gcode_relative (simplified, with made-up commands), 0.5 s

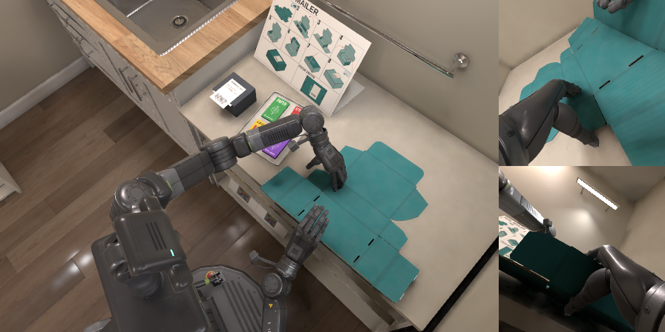R 468 39 866, 85 43 -30, 27 14 95, 96, tips 15 -15 122, 21 101 126, 4 107 125, -12 107 121, -28 104 103. L 587 168 800, -17 -5 -98, -32 95 0, 96, tips 15 13 123, 21 -106 124, 5 -106 125, -13 -107 122, -28 -104 102. Base. Camera 211 -254 1979, 14 44 -89, 89 -45 -9

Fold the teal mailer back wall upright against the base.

T1 G91 G1 X34.9 Y11.6 Z65.0 A2.0 B-3.9 C0.0 S88.7
T1 M100 (thumb) -0.5 1.5 0.3
T2 G91 G1 X0.5 Y0.1 Z0.0 A-0.2 B0.0 C0.1 S96.0
T2 M100 (middle) -1.2 -1.3 0.3
